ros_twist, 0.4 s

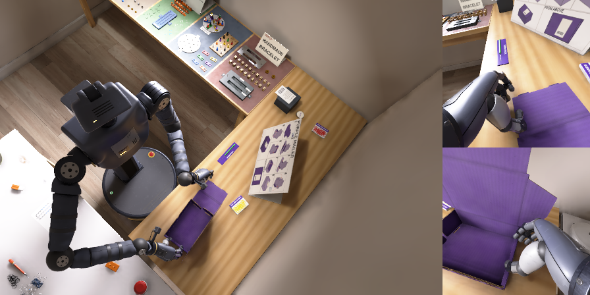R 528 -153 91, -2 48 -88, 100 6 1, 52, tips 15 14 124, 21 80 126, 4 81 125, -13 81 121, -28 83 109. L 435 207 10, 43 1 -90, 18 -98 7, 27, tips 16 -18 107, 16 -76 108, 6 -43 75, -10 -40 66, -21 -39 59. Base. Camera 630 -170 1683, -16 33 -93, 75 65 10

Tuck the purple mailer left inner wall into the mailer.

right_twist: {linear: {x: 0.000, y: 0.000, z: 0.000}, angular: {x: 0.00, y: 0.00, z: 0.00}}
right_gripper: {position: 0.062}
right_thumb: {thumb_x: -0.002, thumb_y: -0.001, thumb_z: 0.000}
right_index: {index_x: 0.000, index_y: 0.000, index_z: 0.000}
right_middle: {middle_x: 0.000, middle_y: 0.000, middle_z: 0.000}
right_ring: {ring_x: 0.000, ring_y: 0.000, ring_z: 0.000}
right_little: {little_x: 0.000, little_y: 0.000, little_z: 0.000}
left_twist: {linear: {x: 0.001, y: -0.010, z: -0.024}, angular: {x: -0.15, y: -0.02, z: 0.00}}
left_gripper: {position: 0.028}
left_thumb: {thumb_x: 0.000, thumb_y: 0.000, thumb_z: 0.000}
left_index: {index_x: 0.000, index_y: 0.000, index_z: 0.000}
left_middle: {middle_x: 0.000, middle_y: 0.000, middle_z: 0.000}
left_ring: {ring_x: 0.000, ring_y: 0.000, ring_z: 0.000}
left_little: {little_x: 0.000, little_y: 0.000, little_z: 0.000}
cmd_vel: {linear: {x: 0.000, y: 0.000}, angular: {z: 0.000}}
